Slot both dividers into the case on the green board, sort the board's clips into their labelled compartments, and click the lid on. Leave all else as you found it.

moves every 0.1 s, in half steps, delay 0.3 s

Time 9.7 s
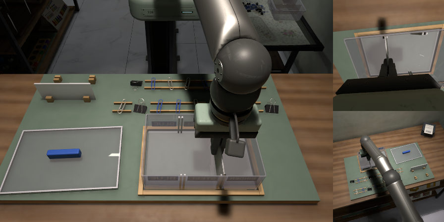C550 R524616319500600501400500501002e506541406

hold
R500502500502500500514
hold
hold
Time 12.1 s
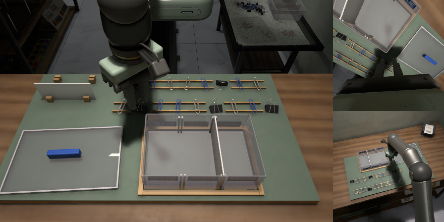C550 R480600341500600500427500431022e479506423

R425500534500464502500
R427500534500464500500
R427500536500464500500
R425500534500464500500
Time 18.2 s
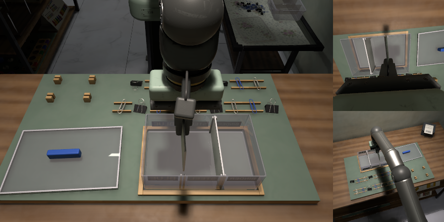C550 R505597319500600495400500500002e496525411

R500502500500502500500
R500510502
R500516504500502498500
R501520506
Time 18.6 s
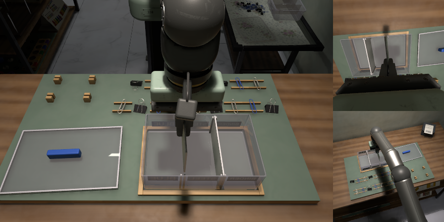C550 R505597318500600495400500500002e496525411

R499520506
R500520502502500500500
R500520498506500501500
hold
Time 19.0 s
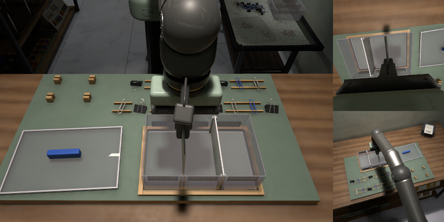C550 R505601319501600495400501501002e496525411

R500504500
hold
hold
R500510498502500500500
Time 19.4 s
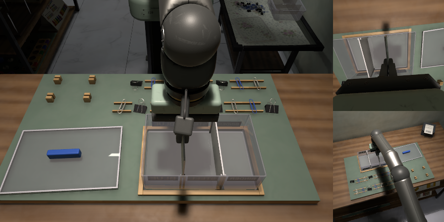C550 R505604319500600498400500501002e496528409

R500524498504500500500
R500540498
R500546500502500500500
R500542500
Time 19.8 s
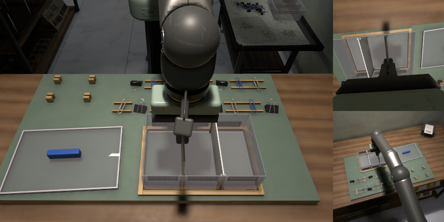C550 R505605319500600498400500501002e496529409

R500532498
R500522500
R500512500
R500504500
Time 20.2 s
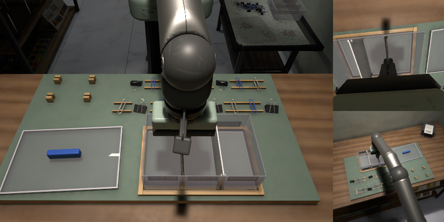C550 R505615319500600500400500501002e496534407

hold
hold
R500502500500500500514
hold
hold
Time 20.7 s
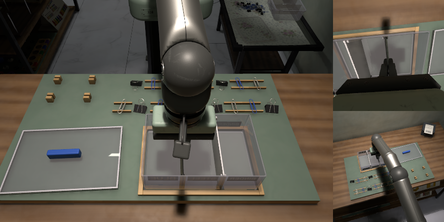C550 R505617319500600500400500501002e496536406

hold
R500490500
R500474500
R499454514
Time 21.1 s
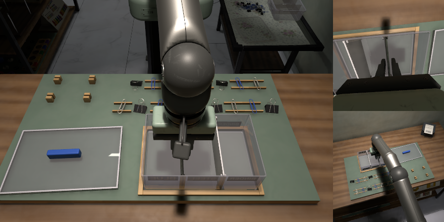C550 R505617319500600500400500501016e496536406

R500438536
R499444564500500500508
R499470589
R499494601
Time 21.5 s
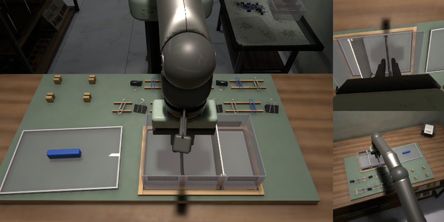C550 R505612320500600500400500501016e496532408

R497508605
R498526597
R499546583
R498554557
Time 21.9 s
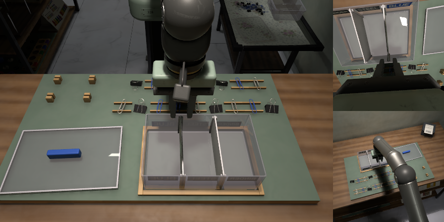C550 R505604338500600500400500501024e495509421

R499548526
R499532506
R500514500
R500502500
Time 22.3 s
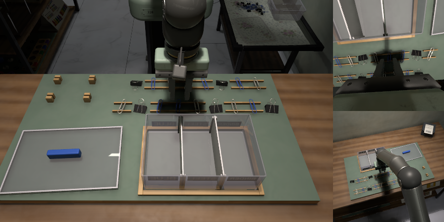C550 R505613356500600500400500501024e495500428

R500500500
hold
R498506500500498500500
R498516500
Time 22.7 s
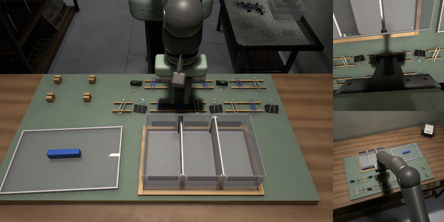C550 R505617357500600500400500501024e495502427

R498524500
R500524500
R500518500
R500510500
hold
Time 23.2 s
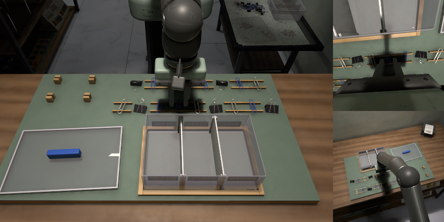C550 R505620357500600500400500500024e495503425

R500502500
R500500500498500500476
R500500500
hold
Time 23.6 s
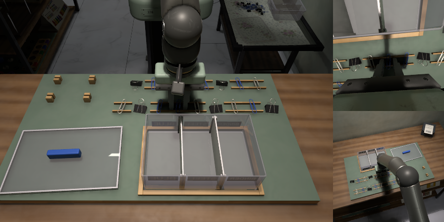C550 R505623357500600500400500500024e495505424

hold
R500498500
R500484498
R497466492
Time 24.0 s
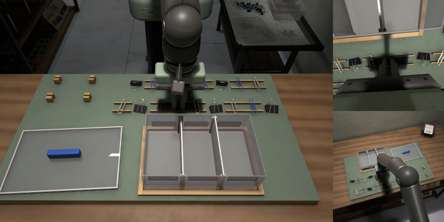C550 R505623357500600499400500500010e496504425

R494444477
R491428457
R488428439
R484440425
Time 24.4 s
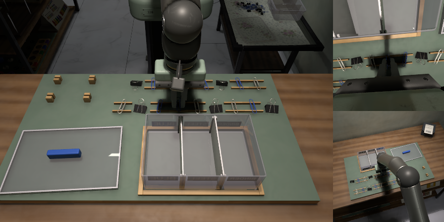C550 R505619356500600499400500500010e495503426

R481458414
R478478408
R482516421500500500500
R488552441
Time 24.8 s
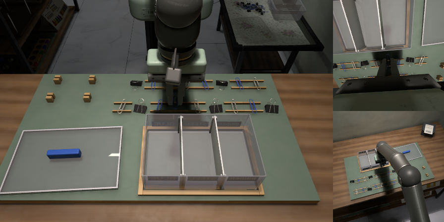C550 R502604343500600500400500500010e493505424

R493578469
R497588490
R500572500
R500546500
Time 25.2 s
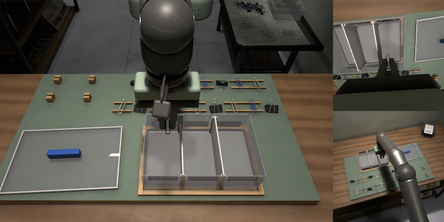C550 R498606327500600500400500500010e492521413

R500522500
hold
hold
hold
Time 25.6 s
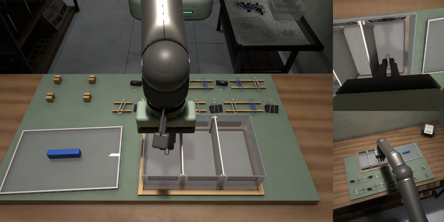C550 R497621325500600500400500500010e492528409

R500500500500500500510
R500500500500500500508
hold
hold
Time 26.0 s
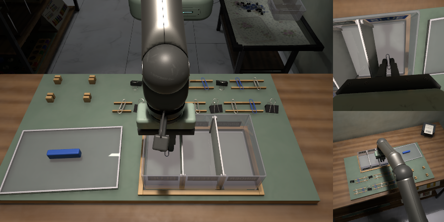C550 R497622325500600500400500500013e492529409

R500490500
R500474500
R498448504
R499420508
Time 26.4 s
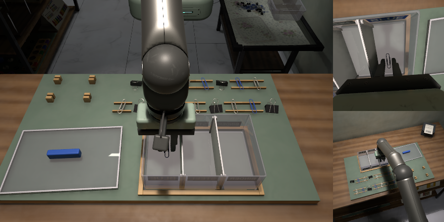C550 R497622325500600500400500500018e492529409

R495416529500500500505
R490440561
R485472588
R484500598e482422560
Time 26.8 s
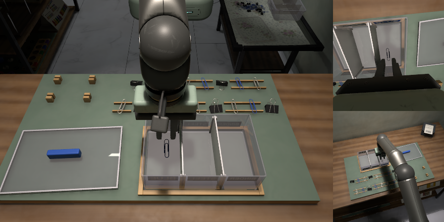C550 R497609327500600499400500500018e492522412

R484528592
R486554580
R492560557
R495550531
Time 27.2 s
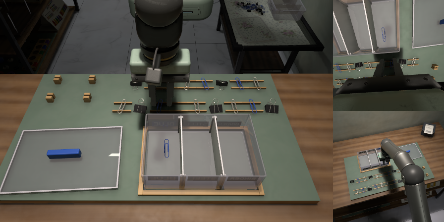C550 R494605346500600499400500500023e489504425

R497532510
R500514502
hold
hold
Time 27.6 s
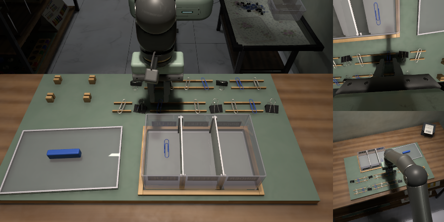C550 R493616357500600499400500500023e488500428

hold
R500512500
R500522500502500500500
R500524500
R500520500
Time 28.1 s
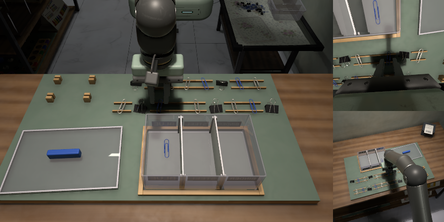C550 R493617357500600500400500500023e488501427

R500516500
R500508500
R500502500
R500500500500500500477
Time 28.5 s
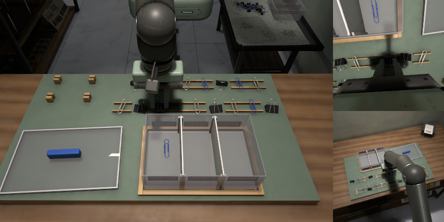C550 R493622357500600500400500500023e488504425

R500500500
hold
hold
R500498500
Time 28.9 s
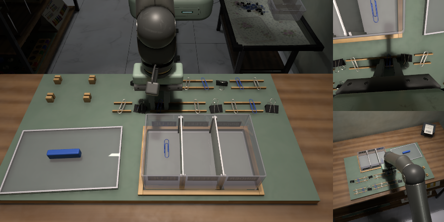C550 R493623357500600500400500500022e488504424

R500484500
R500466498
R501442486
R501426472
R503430447
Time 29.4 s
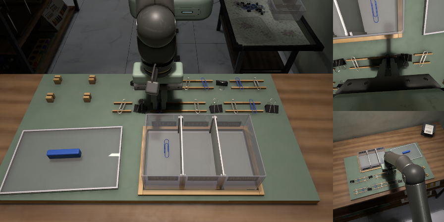C550 R493621357500600501400500500010e488504425

R504446425
R507470409
R506488405
R505516413
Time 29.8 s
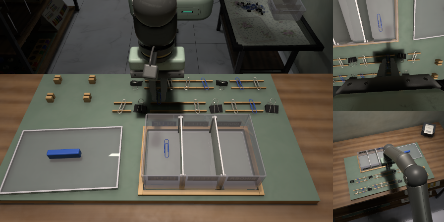C550 R493607350500600500400500500010e488501427

R505544431
R502570460
R501584488
R500570500
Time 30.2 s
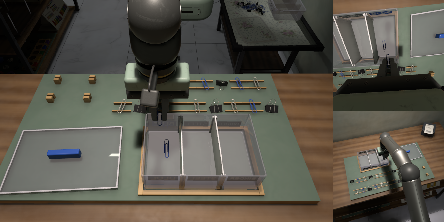C550 R494604331500600501400500500010e489516415

R500546500
R500520500
hold
R500500500
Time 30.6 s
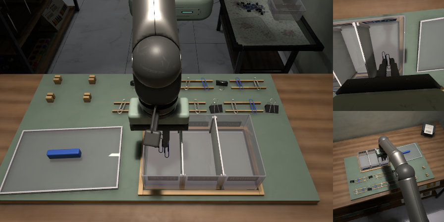C550 R494620325500600501400500500010e489528409

hold
R500500500500500500510
R500500500500500500508
hold
hold
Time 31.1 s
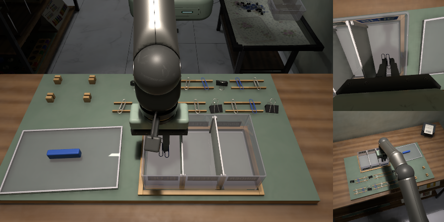C550 R494622325500600500400500500010e489529409

R500498500
R500486500
R500468500
R500442502
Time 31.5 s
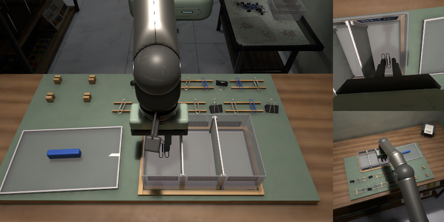C550 R494622325500600501400500500018e490529409

R498422504
R490416519
R480430540500500500524
R470464563
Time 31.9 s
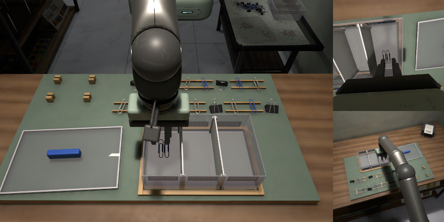C550 R494613326500600500400500500018e489525410

R464502578
R462528580
R464540576
R467550570
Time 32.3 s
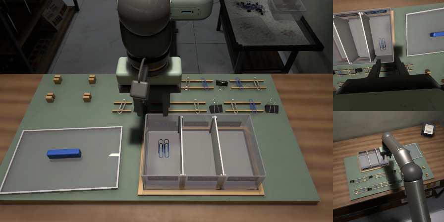C550 R489601336500600500400500500042e487511419

R470552561
R482546538
R492534517
R499518506
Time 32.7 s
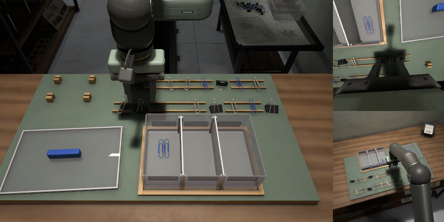C550 R482611353500600500400500500042e484501427

R500506502
hold
hold
R500510500
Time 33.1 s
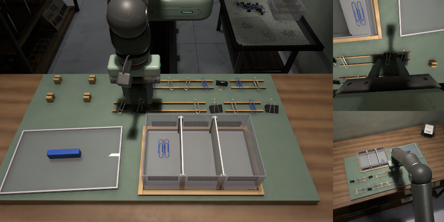C550 R480617357500600500400500500042e482501427

R500522500
R500526500
R500522502
R500514502498500500500
R500508500
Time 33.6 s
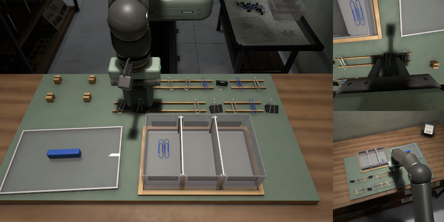C550 R480620357500600500400500500042e482503426

hold
hold
R500498498500500500460
R500500500500500500460
